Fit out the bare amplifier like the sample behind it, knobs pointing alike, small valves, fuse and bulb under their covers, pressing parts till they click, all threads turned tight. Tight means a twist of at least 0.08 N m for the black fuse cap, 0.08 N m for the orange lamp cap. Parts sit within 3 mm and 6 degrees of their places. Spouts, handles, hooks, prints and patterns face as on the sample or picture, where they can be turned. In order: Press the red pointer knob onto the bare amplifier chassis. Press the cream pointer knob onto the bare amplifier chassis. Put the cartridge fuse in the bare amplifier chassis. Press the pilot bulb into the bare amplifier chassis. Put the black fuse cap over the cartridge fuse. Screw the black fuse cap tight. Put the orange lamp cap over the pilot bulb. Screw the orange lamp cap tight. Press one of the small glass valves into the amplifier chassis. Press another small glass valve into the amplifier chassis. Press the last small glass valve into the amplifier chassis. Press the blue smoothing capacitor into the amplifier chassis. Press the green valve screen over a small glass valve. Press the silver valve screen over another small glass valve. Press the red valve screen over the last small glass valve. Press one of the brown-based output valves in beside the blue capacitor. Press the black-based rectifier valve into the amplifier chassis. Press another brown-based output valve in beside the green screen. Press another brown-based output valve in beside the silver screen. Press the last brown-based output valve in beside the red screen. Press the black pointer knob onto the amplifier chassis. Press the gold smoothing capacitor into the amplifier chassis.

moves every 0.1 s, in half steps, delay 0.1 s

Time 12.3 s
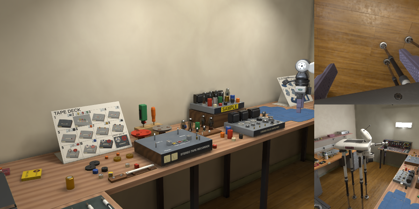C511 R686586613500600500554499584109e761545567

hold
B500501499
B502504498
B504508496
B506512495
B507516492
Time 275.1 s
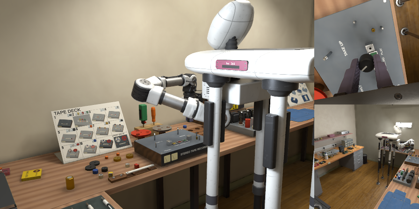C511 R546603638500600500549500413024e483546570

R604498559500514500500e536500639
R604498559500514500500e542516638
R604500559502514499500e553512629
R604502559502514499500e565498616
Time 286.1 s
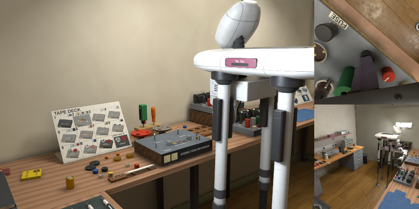C511 R679631711499600500494500400000e606570659

hold
R497480497500498500500
R490458496500494500500
R471436488500490500500
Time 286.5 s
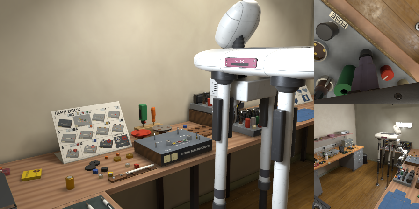C511 R679628711499600500495500400000e606570659

R452428479500488500500e429456512
R429428471500486500500e404450514
R416436463500484500500e388450507
R404450457500484500500e380460502
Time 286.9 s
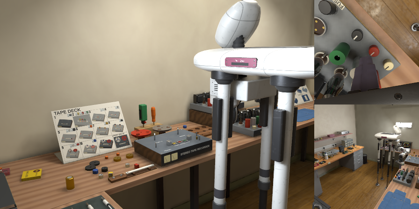C511 R668614707499600500504500400000e593561661

R398458453498484501500e379470496
R396464452498484501500e381474489
R395470450497484499500e384474481
R395474450497484499500e387476473
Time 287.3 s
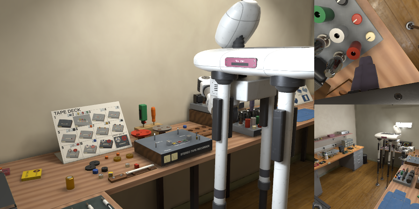C511 R649606698499600501515501401000e569554661

R394478448498484501500e389480466
R394480448498484501500e393482460
R394484448498484501500e394484453
R394486448498484501500e398488447
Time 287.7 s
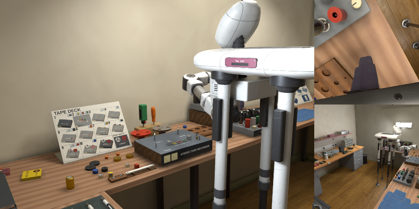C511 R628601687500600500526500403000e547550654

R395488446498484501500e399492440
R395490444498484501500e401494433
R395492444498484501500e402498426
R395492444500484500500e408500419
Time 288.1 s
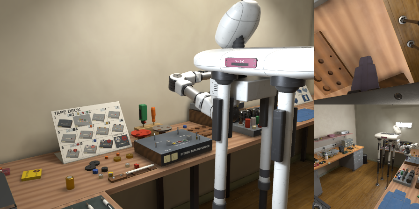C511 R607599677500600500536500407000e527548643

R395494444500484500500e411504411
R395494444498484501500e418506406
R396496443498484501500e425512403
R396498443498484501500e429516395
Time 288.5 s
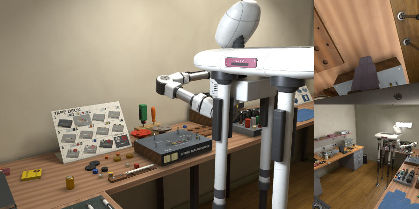C511 R586597666500600500546500411000e509548626

R396500441498484501500e434520389
R398500441498484501500e443520383
R399500440500484500500e452526379
R399500440500484500500e463520373
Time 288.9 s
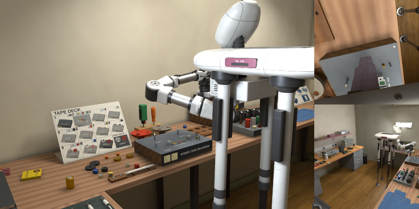C511 R566597654500600500556500417000e496552604

R399500440500486500500e476498358
R399502440498486501500e487496358
R399502438498484501500e495510363
R400504437498484501500e510498362
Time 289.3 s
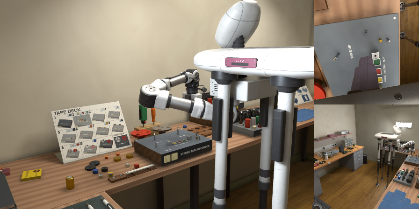C511 R546597642501600500564500423000e490554576

R400504437498484501540e519498367
R400506437500484500540e527506376
R401506439500484500540e535500386
R400508437500484500540e542496392
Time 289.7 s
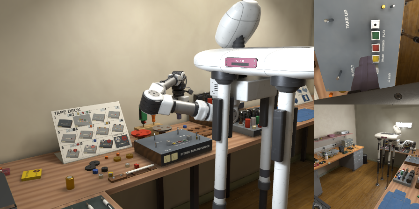C511 R526598630501600501572499431000e493556550

R402506435499484503540e539508406
R403506434501484502538e543506415
R403508434498484501500e547490424
R403508434498484501500e544492434
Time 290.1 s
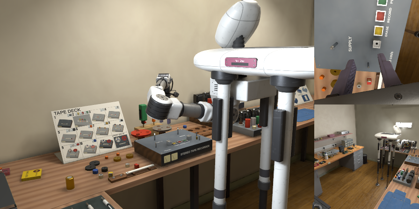C511 R506600617501600501579500439046e501557530

R403508434500484500500e536508446
R403510434501484502500
R403512432501484502500
R405512431498484501500e520518470
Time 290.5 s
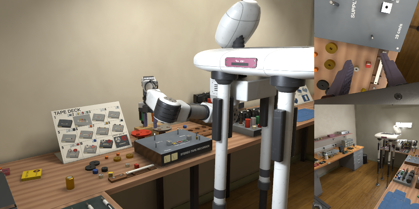C511 R487602604501600501586500448048e508557518

R406512430498484501500e517512478
R406512430498484501500e513508484
R406514430501484502500e510512487
R406514430501484502500e507510491
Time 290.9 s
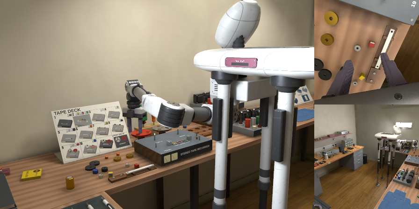C511 R468604590501600500591499458048e512561513

R406514430501484502500e499512498
R408514430498484501500e493508505
R408516430498484501500e490508508
R408518430498486501500e489510511
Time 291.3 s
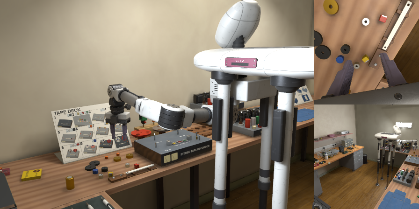C511 R450607576501600500595499469048e512563512

R408520430501486502500e482508518
R408522430501484502500e481508521
R410520429501484502500e475510528
R410524429498484501500e467510540
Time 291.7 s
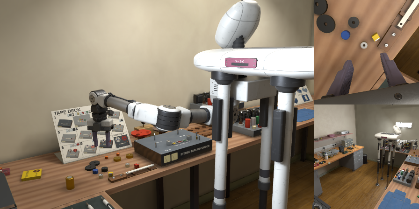C511 R431612561501600501598499479048e509565515

R413528430498484501500e463508548
R417530435498484501500
R425530440499486503500
R443534456499490503500
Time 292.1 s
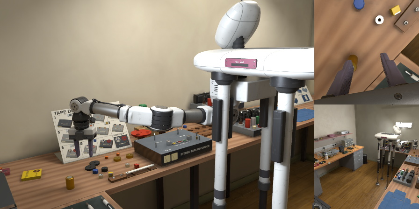C511 R415617547502600500599498490048e502567524

R463534472499492503500
R480520489
hold
hold
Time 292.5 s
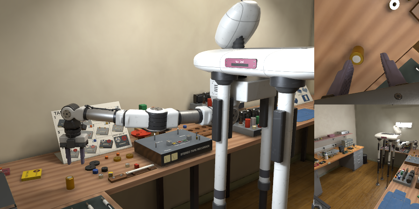C511 R408622541501600500600499494048e497570532

R499500503
hold
B500503500
B500510500
B501518500
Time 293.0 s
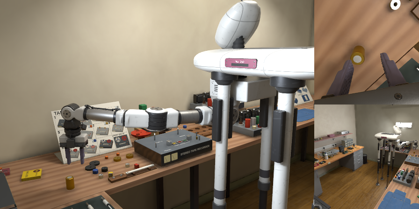C511 R408622541500600499600499494048e497570532

B501523500
B501520500
hold
hold
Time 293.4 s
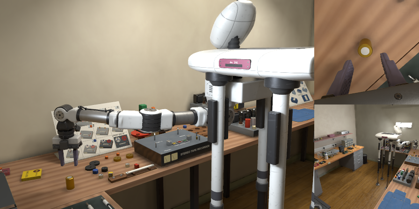C511 R401623537501600499600499494048e491570528

hold
hold
hold
hold
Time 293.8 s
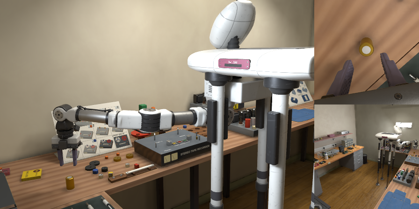C511 R401622537500600499600499494048e490570528

hold
R500518500
R500538500
R500552500
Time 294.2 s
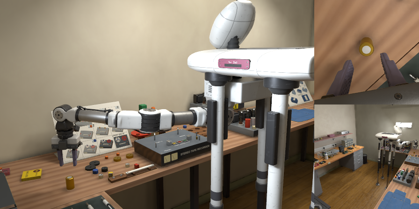C511 R401623537500600499600500494048e490570528

R500546500
R500530500
R500512500
hold
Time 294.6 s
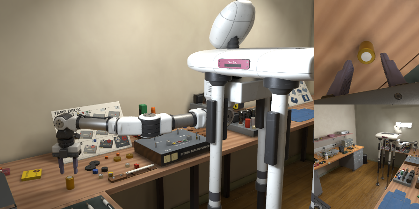C511 R401632537501600500600499494048e490575527

hold
R501514502
R501530502
R500544500
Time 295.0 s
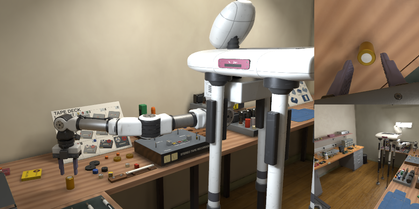C511 R401634537501600499600499494048e490576527

R500544500
R500538500
R500528500
R497514499
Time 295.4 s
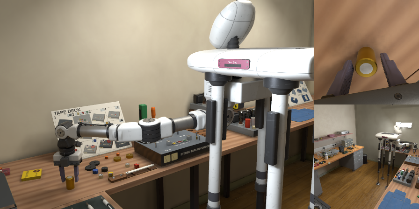C511 R401642537501600500600499494048e491580527

R500506500
hold
hold
hold
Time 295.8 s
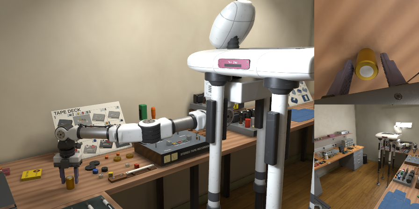C511 R401643537500600500600500494048e491581527

R500500500500500500460
R500500500500500500460
R500500500500500500460
R500500500500500500460
R500500500500500500490
R500500500500500500490
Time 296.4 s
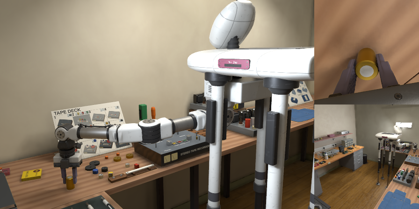C511 R401643537500600500600499494033e491581527

R500500500500500500490
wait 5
R501480502e499484498
R504458505500498500500e501470493
R516430513500496500500
R532418526502494499500
R552416541500494500500
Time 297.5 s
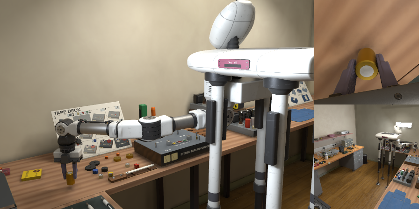C511 R402636538501600499600499495033e491577525

R567424552500494500500
R577436561499494498500e537470452
R583444565501494497500e531472461
R587454570501494497500e529476466
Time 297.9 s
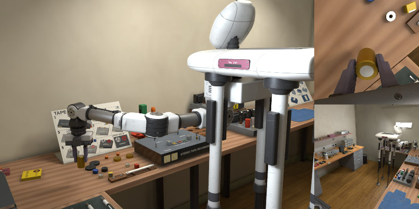C511 R414621548500600499600500500033e498571515

R590460571502494499500e528480469
R591464573502494499500e524480475
R593468572502494499500
R593472574501494497500
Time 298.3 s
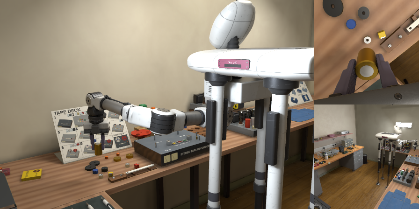C511 R432612562500600500600500504033e504566509

R593474574501494497500e510490492
R593478574501492497500e506482498
R595478573502492499500e503482501
R595482573502494499500e500482504
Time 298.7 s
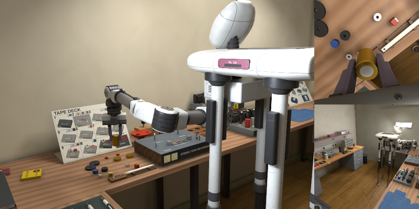C511 R450607576500600500600500508033e506563507

R595482573500494500500
R595484573499494498500
R597486572501494497500e484478524
R597488572502494499500e482474529
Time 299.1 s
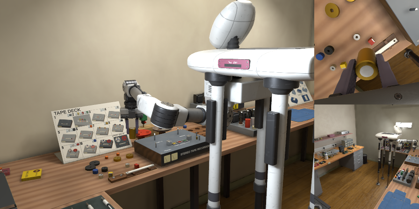C511 R470603590500600499599500513033e505560509

R597488572502494499500e478474535
R598488574502494499500e474470543
R597490572501494497500e472466553
R597490572500492500500e469464561
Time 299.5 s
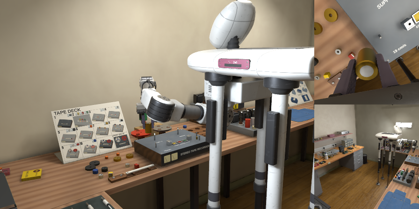C511 R489601604500600500599500517033e501554515

R597490572502494499500e468464569
R597492572502494499500e471460577
R599492572501494497500e471462586
R599494572501494497500e460488601
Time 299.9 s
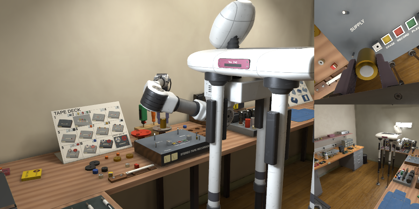C511 R508599617500600500598500521033e495546528

R598494570502494499500e460498612
R600496569502494499500e461510625
R599496567500494500500e474498630
R600496569499494498500e480506640
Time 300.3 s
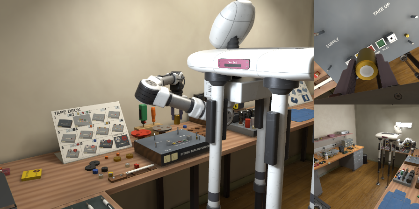C511 R528598631500600500597500526033e488544550

R597496568500492500500e493500639
R599496567502492499500e501512644
R599498567502494499500e519498639
R601500566501494497500e532504640
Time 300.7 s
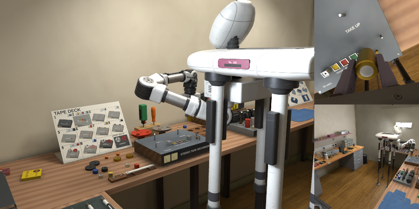C511 R547597644500600500595500531033e486544578

R599498567500494500500e538506634
R600498565500494500500
R600500565502494499500
R600500565502494499500e565510616
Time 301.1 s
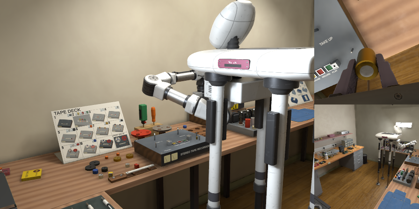C511 R568597657500600499594500534033e494545606

R601500566502494499500e570520612
R601502566500494500500e579510602
R600502565500494500500e587492585
R601500562502494499500e590492575
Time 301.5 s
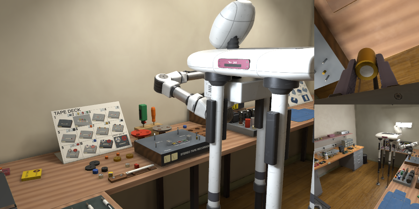C511 R588598670500600499592501538033e509546628

R600502565502494499500e594496570
R600502565502492499500e598498564
R602502564502492499500e602500558
R602502564502494499500e604506552
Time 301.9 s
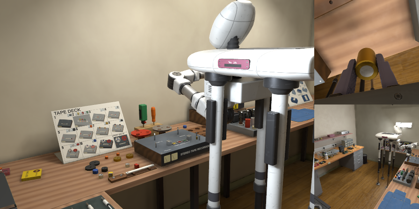C511 R608598683500600499590501543033e528545642

R602504564502494499500e608510546
R600504565502494499500e612514540
R601504562502494499500e617514532
R601504562502494499500e622514523
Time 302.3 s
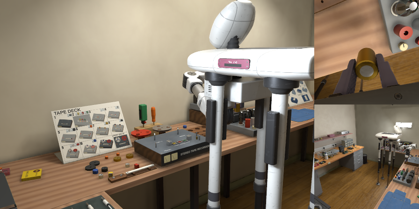C511 R629600695499600499588501547033e550547652

R601504562502494499500
R597504562502494499500
R588504557502496499500
R571504546502496499500
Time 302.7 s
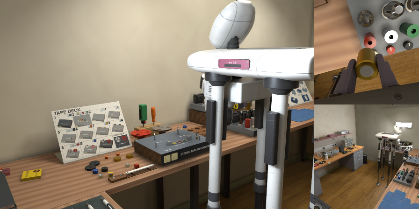C511 R649601707499600499586501551033e576551656

R551502533
R525500520502498499500
hold
hold
